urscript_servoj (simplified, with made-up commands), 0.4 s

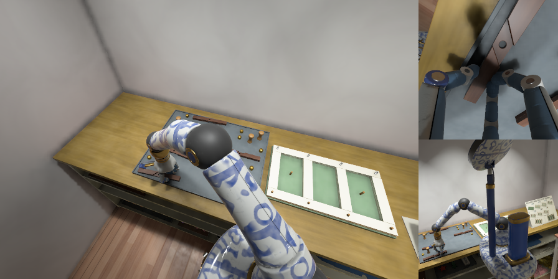R joints -56 54 8 81 -8 45 63, 321 484 26, 0 1 -100, 100 7 0, 14, tips 0 -22 146, 6 10 142, -4 10 141. Torso joints 573. Base. Camera 12 176 772, 60 21 -78, 33 -94 0
servoj([-0.9859, 0.9499, 0.1354, 1.4125, -0.1460, 0.7833, 1.1021])
rq_move(231)
set_thumb([0.000, -0.022, 0.146])
set_index([0.006, 0.010, 0.142])
set_middle([-0.004, 0.010, 0.141])
set_torso([0.573])
set_base([0.000, 0.000, 0.0000])

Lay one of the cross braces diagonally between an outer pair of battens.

servoj([-0.9805, 0.9202, 0.1390, 1.4237, -0.1440, 0.8018, 1.0945])
rq_move(213)
set_thumb([0.000, 0.012, 0.124])
set_index([-0.020, -0.012, 0.115])
set_middle([0.021, -0.012, 0.115])
